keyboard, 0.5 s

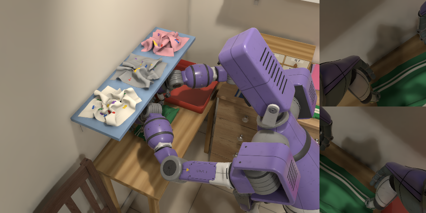R -64 1131 1071, 0 100 0, -89 0 46, 36, tips 14 22 124, 21 72 126, 4 72 126, -13 73 122. L -158 1132 903, 1 100 0, 89 -1 -46, 35, tips 14 -22 124, 21 -72 125, 4 -72 126, -12 -73 122. Base. Camera 1168, -3 73 68, 100 4 0

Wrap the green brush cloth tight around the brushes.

R> a2 f1 w1 L> a2 f1 w1
